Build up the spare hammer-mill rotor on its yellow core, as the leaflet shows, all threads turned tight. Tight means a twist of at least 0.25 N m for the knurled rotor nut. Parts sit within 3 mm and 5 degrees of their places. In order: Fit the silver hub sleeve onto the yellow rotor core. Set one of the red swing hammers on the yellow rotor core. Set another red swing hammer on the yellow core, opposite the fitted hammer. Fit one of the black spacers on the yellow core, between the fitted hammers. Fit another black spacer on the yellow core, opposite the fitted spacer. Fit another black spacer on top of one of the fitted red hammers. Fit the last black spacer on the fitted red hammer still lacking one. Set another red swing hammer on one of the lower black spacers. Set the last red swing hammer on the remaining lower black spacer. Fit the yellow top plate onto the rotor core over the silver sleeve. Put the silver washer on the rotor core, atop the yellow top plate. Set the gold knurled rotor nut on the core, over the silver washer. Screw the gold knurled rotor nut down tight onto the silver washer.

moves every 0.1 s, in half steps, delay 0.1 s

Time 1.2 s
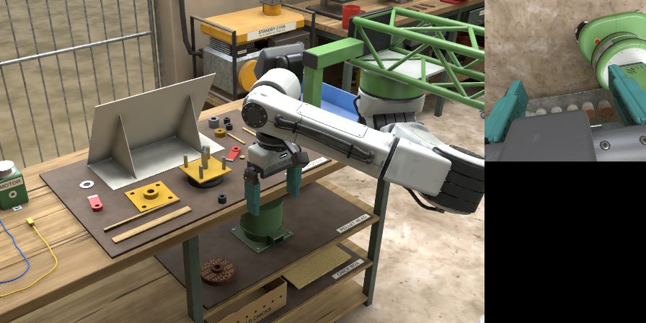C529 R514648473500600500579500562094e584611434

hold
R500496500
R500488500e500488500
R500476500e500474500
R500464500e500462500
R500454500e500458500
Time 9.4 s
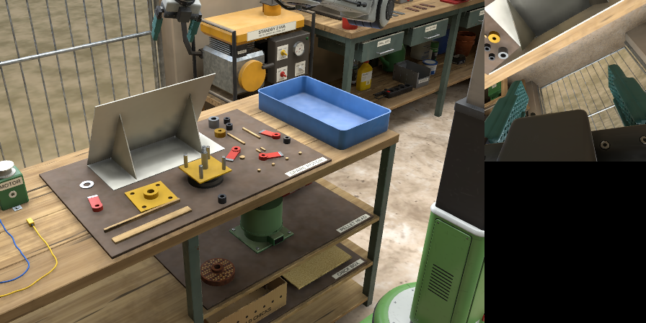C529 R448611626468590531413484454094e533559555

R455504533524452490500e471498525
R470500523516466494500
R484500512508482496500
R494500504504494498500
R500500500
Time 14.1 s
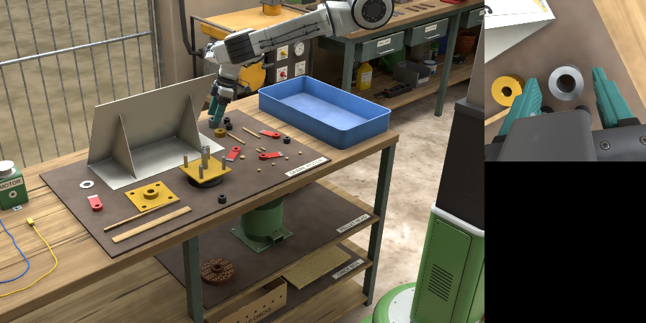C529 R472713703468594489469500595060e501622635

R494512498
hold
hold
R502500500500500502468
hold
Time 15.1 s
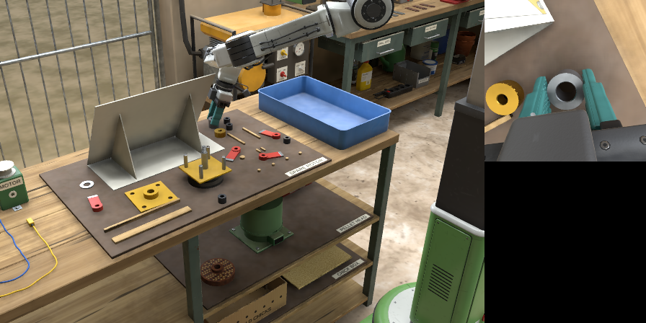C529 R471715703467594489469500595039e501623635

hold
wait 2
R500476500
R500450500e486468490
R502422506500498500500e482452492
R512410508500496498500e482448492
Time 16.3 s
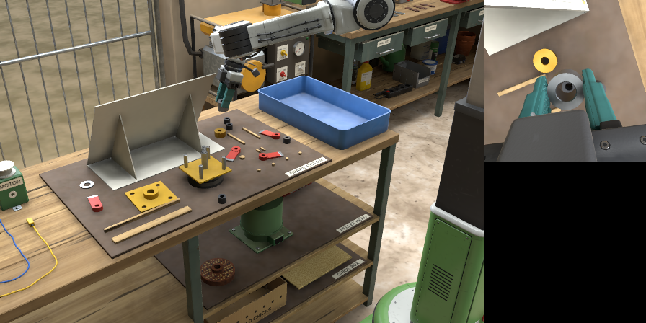C529 R482693693470594486455499589039e497612625

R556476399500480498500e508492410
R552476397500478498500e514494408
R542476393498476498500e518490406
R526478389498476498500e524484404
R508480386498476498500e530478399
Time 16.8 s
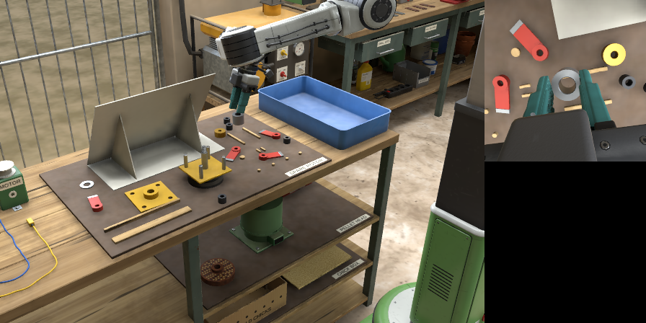C529 R495687663475595480437500578028e501608596

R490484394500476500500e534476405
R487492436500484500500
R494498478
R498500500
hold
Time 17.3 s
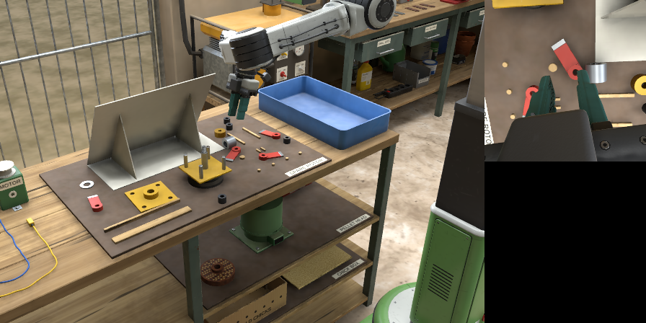C529 R493685649478595477429500570028e505605583

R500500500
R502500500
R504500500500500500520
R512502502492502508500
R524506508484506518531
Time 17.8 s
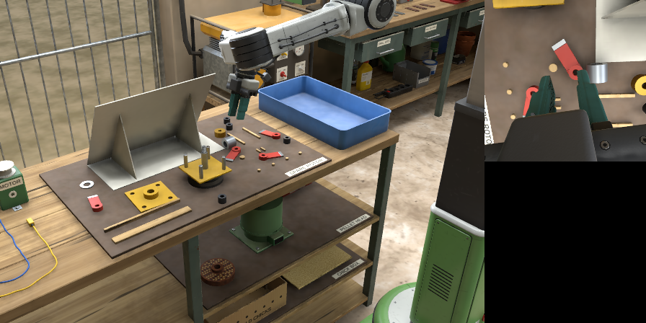C529 R494685649477595477429500570028e505605583

R519524526476512520500
R505542544472514513532
R491558554472514505500e473534621
R481562558474512499500
R479560554480510498500
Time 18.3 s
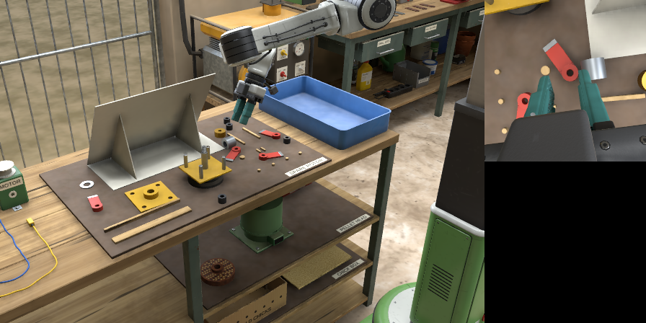C529 R495695658464584460436509577035e499611605

R479552548484508496500
R483538536488508496500
R489526526490506498500
R496514512
hold
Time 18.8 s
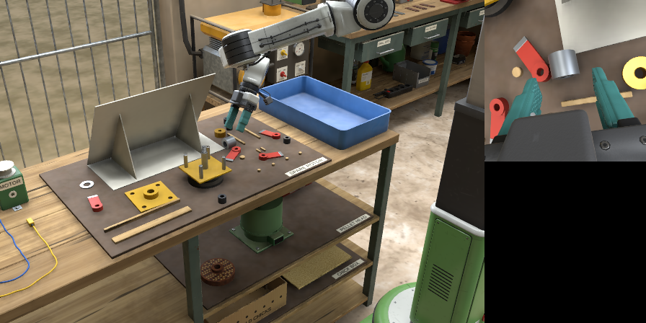C529 R491705668463579452442521579060e499619624

hold
R500498500
hold
hold
R500500500500500500489
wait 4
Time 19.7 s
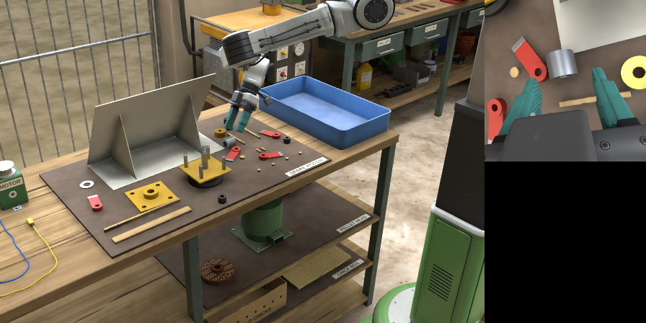C529 R491706668463579452442521579055e499619625

hold
hold
R496510492498496496500
R492524482496490490500
R488534476496490490500e506516490
R487534474e504512490
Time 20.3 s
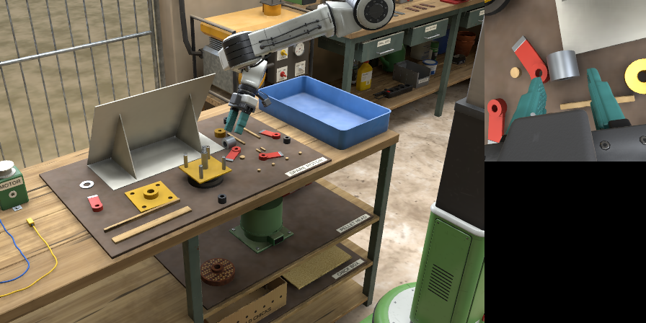C529 R490708666467580449440524576049e500621624

R490530478500498498500e504510490
R492524484
R496512492
hold
hold
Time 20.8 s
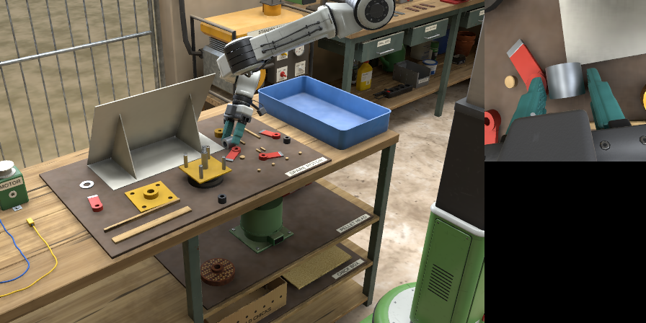C529 R488715662471580448439526575049e501623622

R500498500500500500479
hold
hold
hold
hold
hold
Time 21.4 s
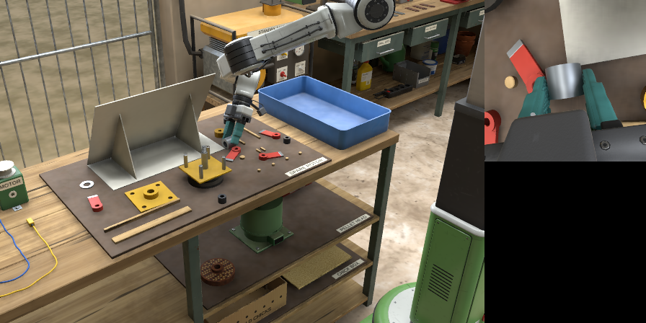C529 R488715662471580448439526575040e501623622

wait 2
R504476506
R508456508504498502500
R514450486524492502500
R519460456546484503500e509470360
R513472436562478501500e534474313
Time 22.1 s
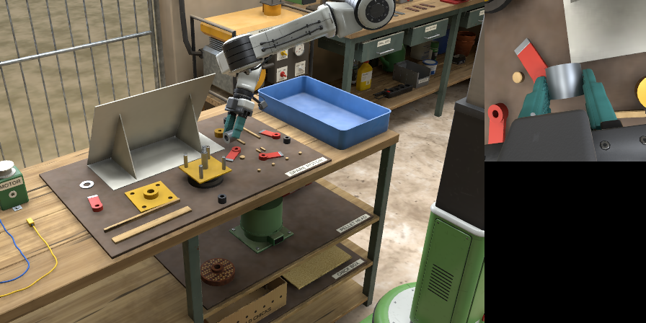C529 R489709662471583453437520575040e500620616

R509480432566476497500
R497476432566476491500
R487466434566476487500
R477456438564476481500e623494351
R469448439564476477500e622502385
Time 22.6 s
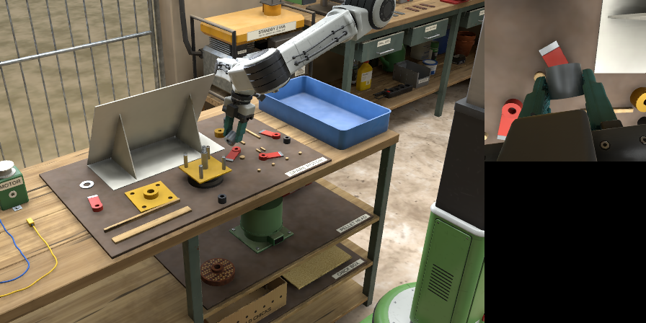C529 R490702645480598501422484560040e518616568

R461444439563476473500
R459444439563476471500
R455448437561478469500
R453454437559478467500
R453462435557480463500
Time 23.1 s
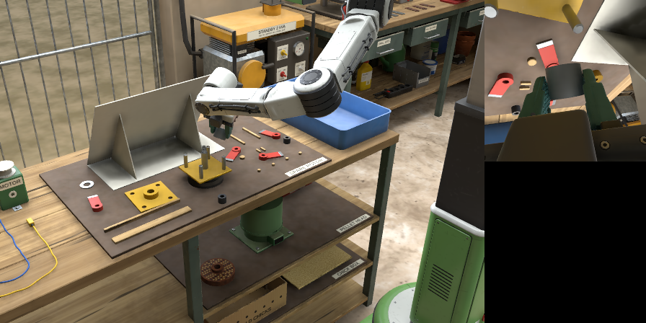C529 R481688629498586552407480531040e546623548

R455470437553482463500
R463482451541486471500
R477492468526492481500
R488498486514496488500
hold
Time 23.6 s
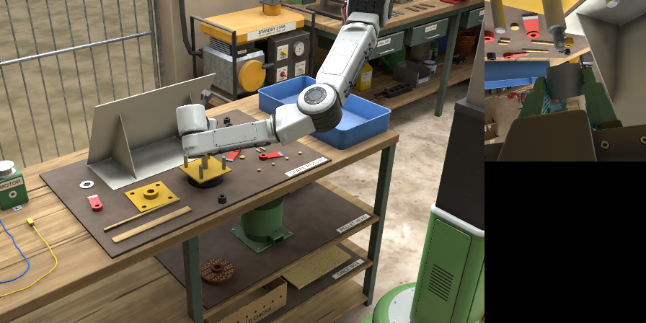C529 R471682614509556582401499512040e546634554

R500500502500500500500
hold
hold
R498506488
R496514478
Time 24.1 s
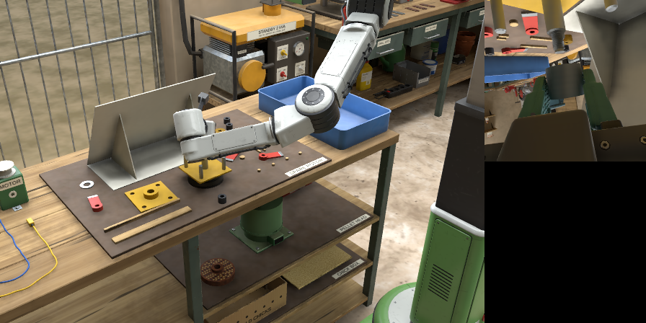C529 R470682614509555583401499512040e545634554

R498522482
R500526494e494502504
R502532500e494506506
R500538498
R500548500
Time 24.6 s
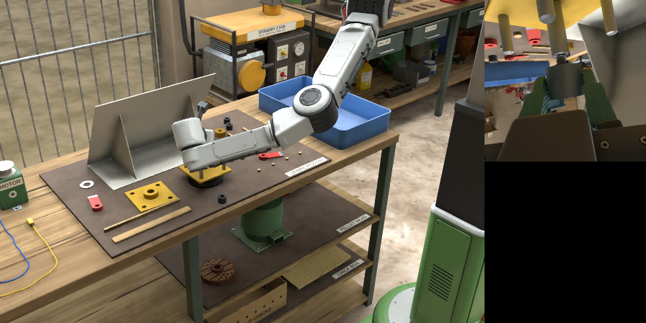C529 R470688611509555583401499512040e544635555

R500552500
R502552500
R502548500
R500538500
R500524500
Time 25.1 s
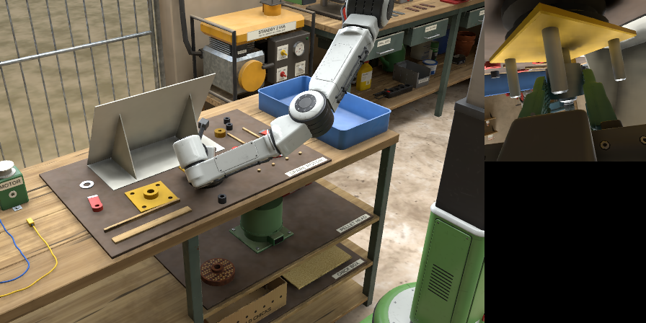C529 R470701611509555583401499512040e543641561

R500510500
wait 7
R500498500500500500514
hold
hold
hold
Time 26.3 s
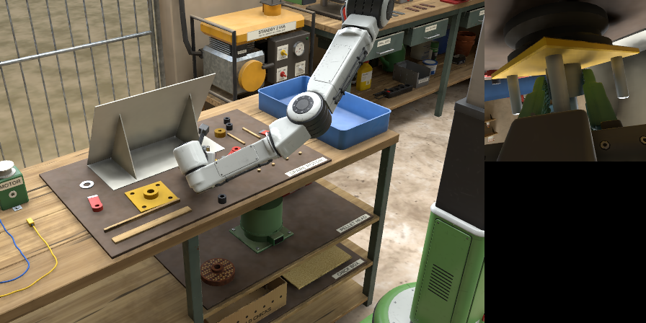C529 R470705611509555583401499512040e542643563

hold
hold
hold
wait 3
R502478500
R502452502e509476474
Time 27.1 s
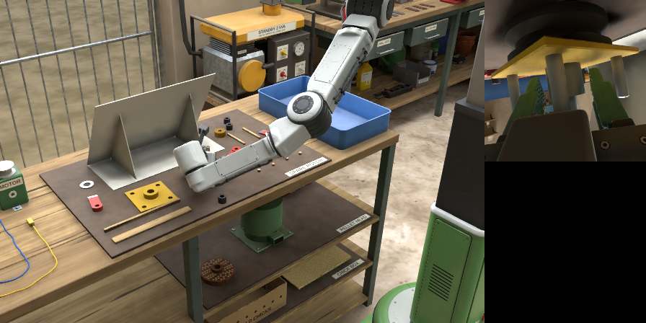C529 R470704611509555583401499512054e542643563

R502422502498502502500
R508408510496506508500
R527420533490518524500
R549446555481532540500
R563476571477542550500e531476469
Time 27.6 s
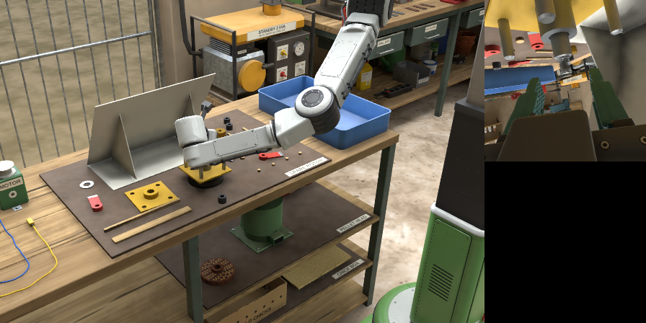C529 R472687614510559580402492517054e547635554

R568494575475548551500e518476476
R570504577475554549500e502478486
R568504577475556547500e484474494
R568504577475558543500e466468501
R568504577473560539500
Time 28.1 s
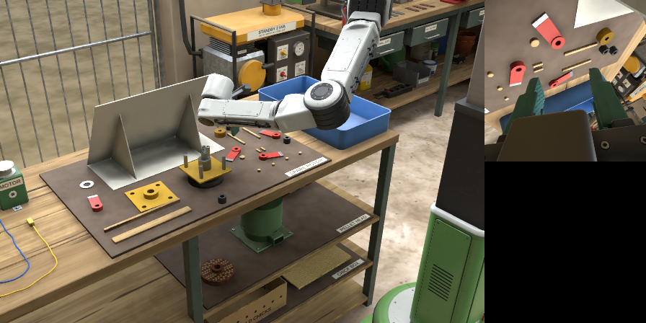C529 R490685634509580560430462561054e550629549

R568510577473562535500
R568516579473564531497
R566524579471566527500
R562530581472568523500e386478590
R562536579472568519500e386484614
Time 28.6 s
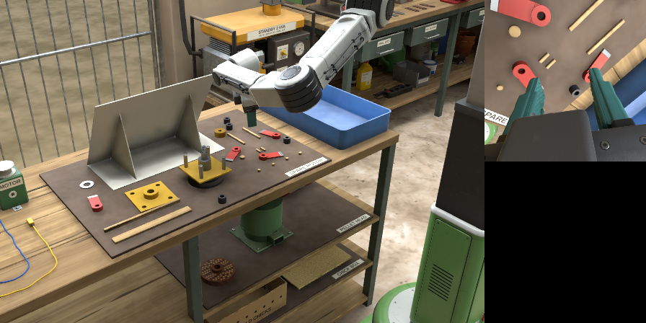C529 R507688654508594533488468594054e530621558

R560538579474568517500e395492634
R560542579474566511500e409502650
R558548575474564507500
R549560561478554504500
R535566545484540502500
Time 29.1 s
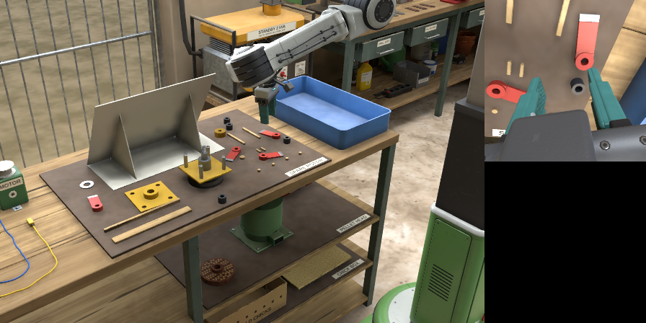C529 R523699675506600505549493587051e505620593

R520560524492522502500
R508544510
R502522502
R500508500500500500500
hold
